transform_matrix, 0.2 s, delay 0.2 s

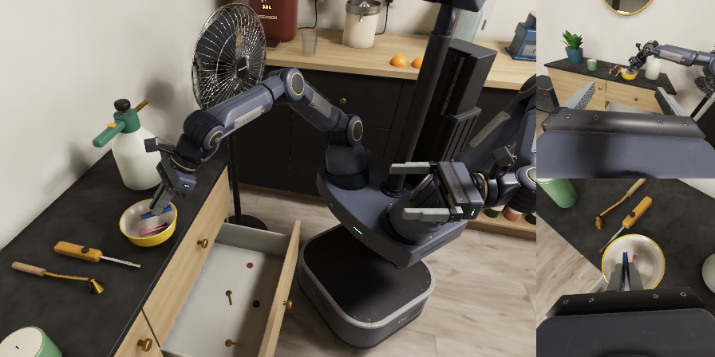R 744 -74 542, 64 0 -77, -1 -100 -1, 11. L 337 266 678, 82 -57 -7, -56 -82 5, 110. Camera 797 553 1110, -38 -66 -64, -87 50 0
right matrix: 0.768 -0.006 0.641 0.744 -0.008 -1.000 0.001 -0.074 0.641 -0.006 -0.768 0.542; gripper: 0.011
left matrix: 0.089 -0.563 0.822 0.337 0.005 -0.825 -0.565 0.266 0.996 0.054 -0.071 0.678; gripper: 0.110

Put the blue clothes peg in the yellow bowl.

right matrix: 0.767 -0.009 0.642 0.748 -0.010 -1.000 -0.002 -0.075 0.642 -0.005 -0.767 0.543; gripper: 0.000
left matrix: 0.087 -0.563 0.822 0.336 0.004 -0.825 -0.566 0.266 0.996 0.053 -0.070 0.678
